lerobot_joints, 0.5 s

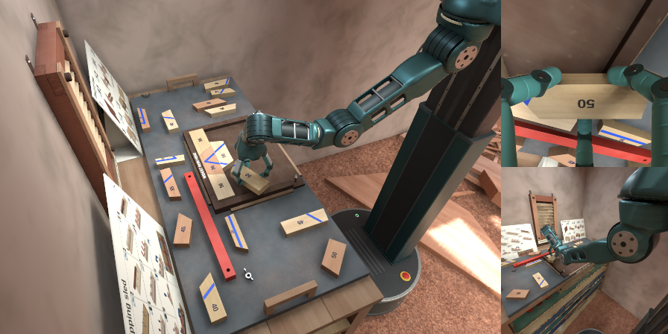R joints 4 48 64 -40 -108 -103, 607 -104 105, 1 3 -100, 9 99 3, 60, tips 0 -36 151, 30 18 151, -38 22 153. Torso joints 707. Base. Camera 894 546 872, -28 -63 -72, -92 40 1
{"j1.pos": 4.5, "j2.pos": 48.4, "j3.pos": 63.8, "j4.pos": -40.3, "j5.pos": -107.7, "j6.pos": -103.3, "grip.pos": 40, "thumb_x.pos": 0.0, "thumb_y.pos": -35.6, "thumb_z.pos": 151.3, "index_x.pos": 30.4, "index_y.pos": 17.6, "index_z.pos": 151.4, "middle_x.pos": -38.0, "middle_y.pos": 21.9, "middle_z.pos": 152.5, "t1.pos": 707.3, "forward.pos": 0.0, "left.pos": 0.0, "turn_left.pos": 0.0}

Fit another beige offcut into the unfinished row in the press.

{"j1.pos": 8.6, "j2.pos": 57.5, "j3.pos": 41.0, "j4.pos": -39.3, "j5.pos": -110.8, "j6.pos": -78.3, "grip.pos": 31, "thumb_x.pos": 0.0, "thumb_y.pos": -29.3, "thumb_z.pos": 149.7, "index_x.pos": 21.7, "index_y.pos": 12.5, "index_z.pos": 148.8, "middle_x.pos": -22.0, "middle_y.pos": 12.3, "middle_z.pos": 148.5, "t1.pos": 707.3, "forward.pos": 0.0, "left.pos": 0.0, "turn_left.pos": 0.0}
